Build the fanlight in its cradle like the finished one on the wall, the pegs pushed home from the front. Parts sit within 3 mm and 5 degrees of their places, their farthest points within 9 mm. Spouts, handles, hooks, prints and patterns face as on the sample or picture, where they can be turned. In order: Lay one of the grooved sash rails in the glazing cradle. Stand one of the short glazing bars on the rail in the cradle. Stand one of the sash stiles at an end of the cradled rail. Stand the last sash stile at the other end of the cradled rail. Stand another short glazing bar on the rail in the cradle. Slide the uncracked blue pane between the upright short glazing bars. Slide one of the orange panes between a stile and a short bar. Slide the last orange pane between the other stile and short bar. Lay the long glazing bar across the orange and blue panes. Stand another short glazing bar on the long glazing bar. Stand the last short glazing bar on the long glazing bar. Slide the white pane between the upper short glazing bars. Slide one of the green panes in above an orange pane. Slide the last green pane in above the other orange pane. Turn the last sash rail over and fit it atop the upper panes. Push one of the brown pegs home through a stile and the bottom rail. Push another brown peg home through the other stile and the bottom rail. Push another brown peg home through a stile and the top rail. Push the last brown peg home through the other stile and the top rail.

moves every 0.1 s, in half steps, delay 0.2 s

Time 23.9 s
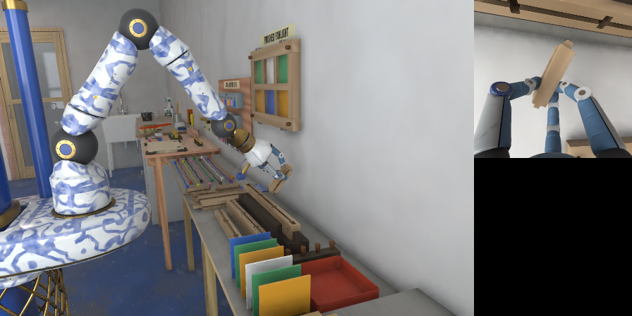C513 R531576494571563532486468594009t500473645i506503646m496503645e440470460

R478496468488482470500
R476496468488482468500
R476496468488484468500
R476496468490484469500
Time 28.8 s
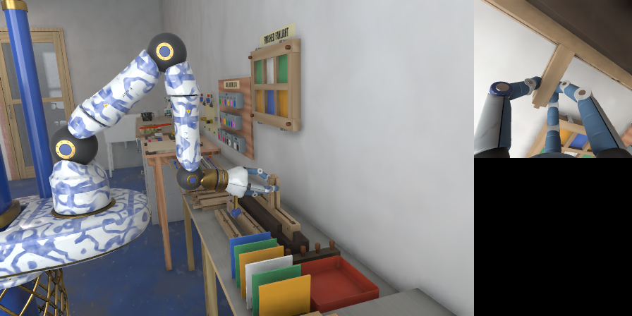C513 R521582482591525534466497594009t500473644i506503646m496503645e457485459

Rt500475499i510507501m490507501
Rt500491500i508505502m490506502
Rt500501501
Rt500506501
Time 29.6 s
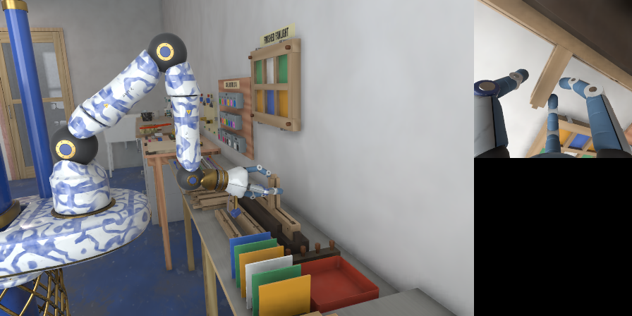C513 R521583482590526534466497594045t500449646i518510647m482510646e457485459

R491492497496500511500
R484488496493500519500
R481486495491500524500
R479484492490500528500
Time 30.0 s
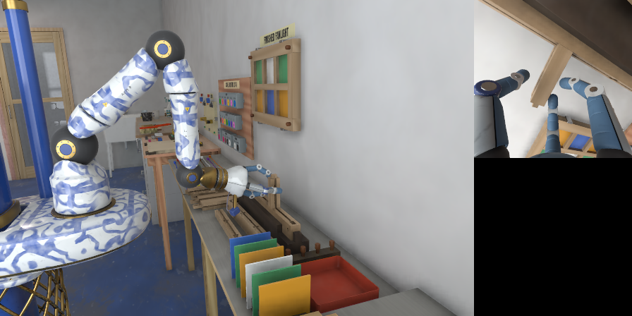C513 R520582482590529534466497594045t500450646i518510647m482510646e455482459

R477484493490500528500
R471490502491500529500
R465500515491498531500
R451516535491498531500
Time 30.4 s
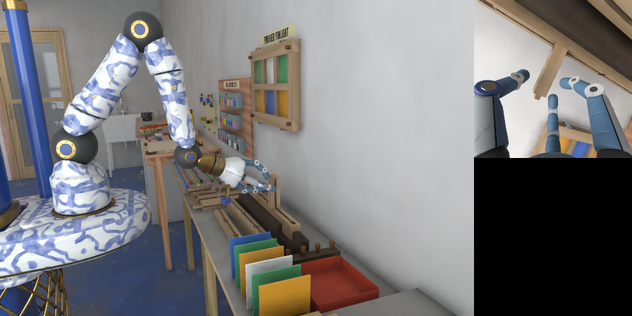C513 R515579480581550530467497594045t500450647i518511647m482510647e439469459

R438530558493498531500
R434534574494498532500
R437532577494498534500
R442526581493498536500
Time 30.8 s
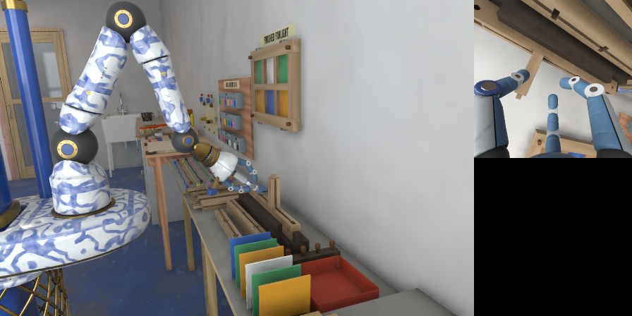C513 R503584489568568528466495594045t500450647i518511647m482510647e431465464

R448518587495496537500
R459504592495496537500
R469496595495496537500
R472504598497496537500
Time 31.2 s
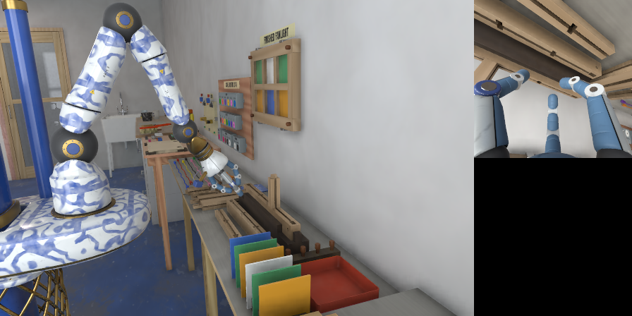C513 R491589506548584525466491594045t500450647i518511647m482510647e426464473

R471520594496496539500
R471536589495496537500
R468546586496498535500e540546558
R466554581498498533500e545552557
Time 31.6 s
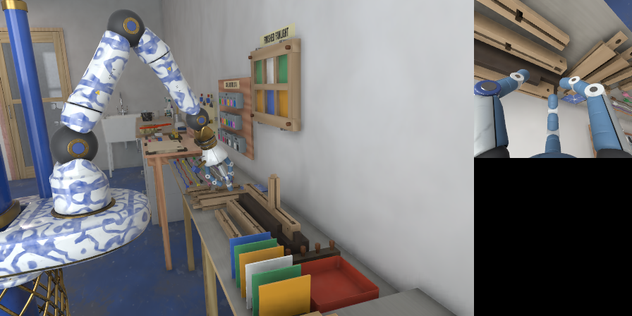C513 R485591524526594523467486594045t500450647i518511647m482510647e428467480

R466556573500498530500e546556549
R472548558500496523500
R480536542498498516500
R489522524500500511500
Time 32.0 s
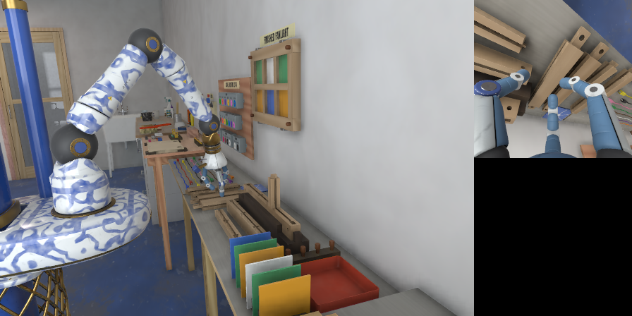C513 R476603543500598520470481594045t500450647i518511647m482510647e438480494

R496510511500500504500
hold
R498500499
hold
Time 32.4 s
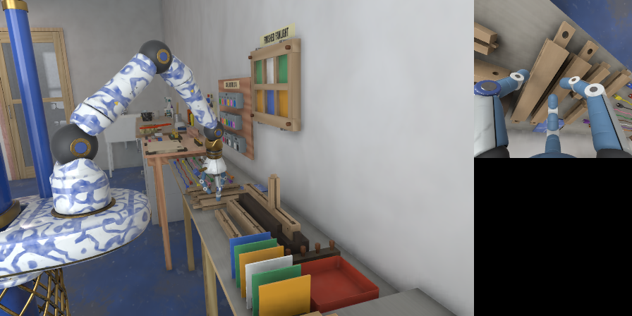C513 R474607548494598519471480594045t500450647i518511647m482510647e441484497

hold
R501514498
R499530497
R499532497498500499500
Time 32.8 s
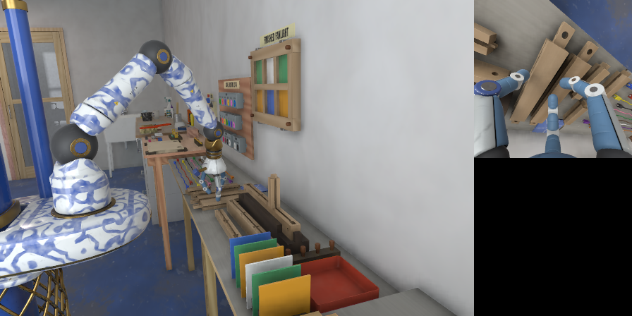C513 R473607548494598519471480594045t500450647i518511647m482510647e441484497

R498524499496500499500
R500514500494500498500
R501510498490498498500
R501506496488500498500
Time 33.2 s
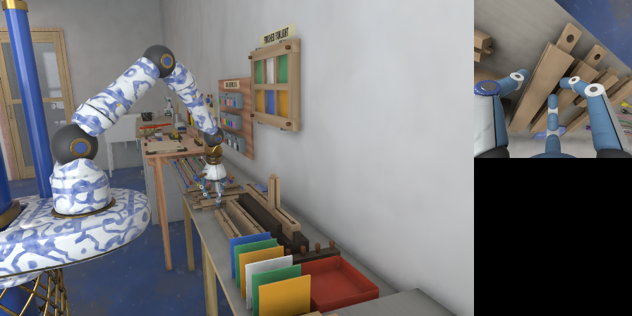C513 R473613547494598517471482594045t500450647i518511647m482510647e442488500

R501506498489500496500
R501504498491500497500
R501504498491500497500
R501506498491500497500
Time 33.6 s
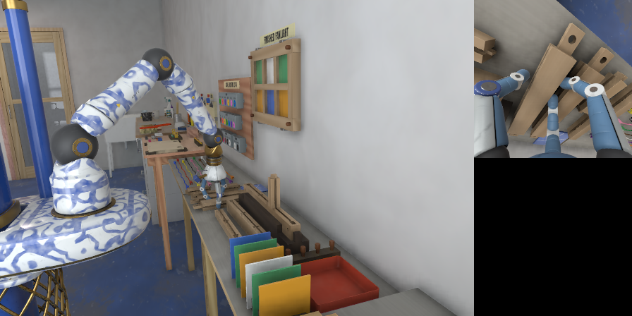C513 R473615546496599510470490595045t500450647i518511647m482510647e439489504

R501506498489500496500
R499506497491500497500
R499504497493500497500
R501502498494500498500
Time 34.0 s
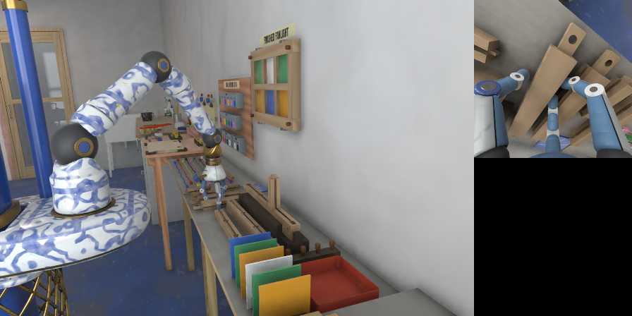C513 R474616546499600502470498595045t500450647i518511647m482510647e436491509

hold
hold
Rt500503500i498498500m502499500
R499500502t500505500i496497500m504498500
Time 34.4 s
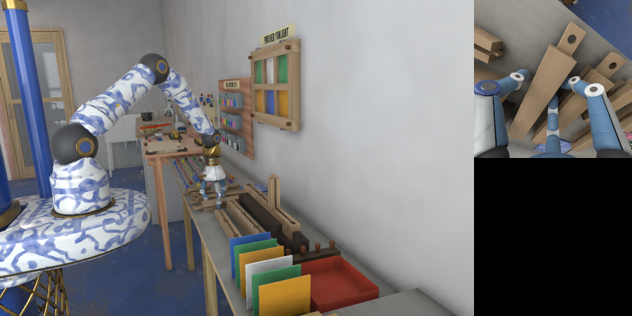C513 R474617545500600499470501595045t500450647i518511647m482510647e435492510

R499500504t500505500i496497500
Rt500505500i495498500m504498500
Rt500505500i495498500m504497500
Rt500505500i495498500m504497500
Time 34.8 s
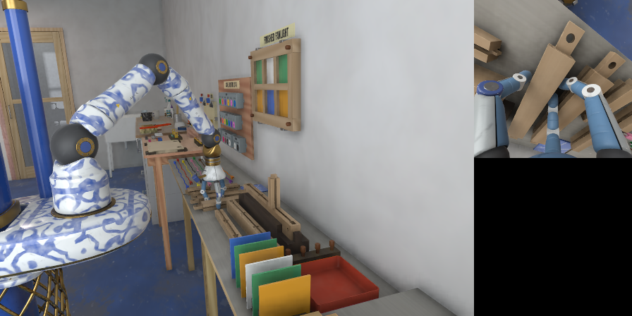C513 R474617546500600499470501595036t500455647i514508647m486508647e435492510

Rt500499500i495497500m505497500
Rt500499500i499499500m505497500
Rm506496499
Ri501500499m506496499
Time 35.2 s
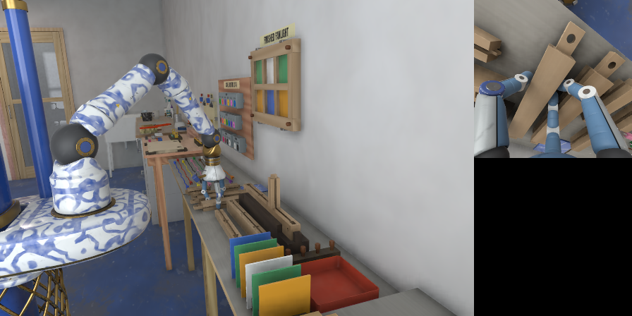C513 R474617546500600499470501595031t500455647i510506647m489507648e435492510

Rm507496499
Rt500513498i485491491m515491490
Rt500526493i472484479m527484476
Rt500536487i465480467m533479463
